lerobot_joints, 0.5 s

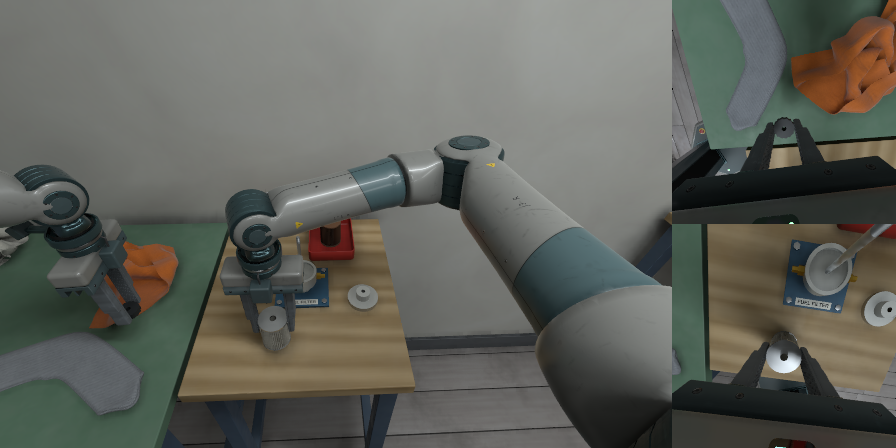R joints 84 25 -94 113 -98 86 -72, 514 -56 67, 0 1 -100, -34 -94 0, 56. L joints 108 32 -123 99 103 -65 133, 625 194 104, 0 0 -100, 96 -28 0, 36. Torso joints 682. Base. Head -22 39. Camera 136 -32 617, 71 -29 -64, -38 -93 0
{"right_j1.pos": 84.1, "right_j2.pos": 25.3, "right_j3.pos": -93.9, "right_j4.pos": 113.5, "right_j5.pos": -97.6, "right_j6.pos": 85.9, "right_j7.pos": -71.6, "right_grip.pos": 44, "left_j1.pos": 108.4, "left_j2.pos": 32.0, "left_j3.pos": -123.3, "left_j4.pos": 98.8, "left_j5.pos": 102.8, "left_j6.pos": -65.2, "left_j7.pos": 133.4, "left_grip.pos": 28, "t1.pos": 682.0, "forward.pos": 0.0, "left.pos": 0.0, "turn_left.pos": 0.0, "pan.pos": -22.1, "tilt.pos": 39.4}

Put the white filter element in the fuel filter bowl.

{"right_j1.pos": 92.7, "right_j2.pos": 29.0, "right_j3.pos": -87.8, "right_j4.pos": 108.2, "right_j5.pos": -86.7, "right_j6.pos": 92.4, "right_j7.pos": -80.9, "right_grip.pos": 40, "left_j1.pos": 108.4, "left_j2.pos": 32.0, "left_j3.pos": -123.3, "left_j4.pos": 98.8, "left_j5.pos": 102.8, "left_j6.pos": -65.2, "left_j7.pos": 133.4, "left_grip.pos": 20, "t1.pos": 682.0, "forward.pos": 0.0, "left.pos": 0.0, "turn_left.pos": 0.0, "pan.pos": -22.1, "tilt.pos": 39.4}
